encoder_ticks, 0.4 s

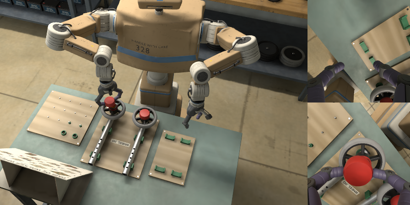R joints 116 26 -110 124 -70 13 59, 322 -193 125, 0 0 -100, -60 80 0, 45, tips 0 -32 132, 0 29 130. L joints 124 24 -119 102 -69 25 -53, 400 219 171, 0 0 -100, 79 -62 0, 57, tips 0 37 146, 0 -36 147. Torso joints 503. Base. Camera 1173 145 1344, -59 -8 -81, -15 99 1
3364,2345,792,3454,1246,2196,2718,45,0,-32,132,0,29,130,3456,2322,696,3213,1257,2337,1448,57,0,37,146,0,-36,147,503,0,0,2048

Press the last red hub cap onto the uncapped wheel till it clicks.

3356,2324,800,3444,1250,2194,2732,30,0,-12,122,0,-1,115,3456,2323,696,3214,1258,2337,1448,57,0,37,146,0,-37,147,503,0,0,2048
